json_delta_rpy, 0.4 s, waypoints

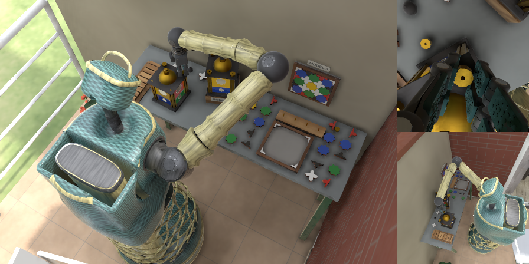R 554 46 186, 0 0 -100, -75 -67 0, 20. Base. Camera -401 -694 1678, 40 29 -87, 49 -87 -6

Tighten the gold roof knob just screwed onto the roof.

{"arm": {"position": {"x": 0.2, "y": -0.3, "z": -2.3}, "rotation": {"roll": -0.2, "pitch": 0.0, "yaw": -50.0}, "grip": 0.14}}
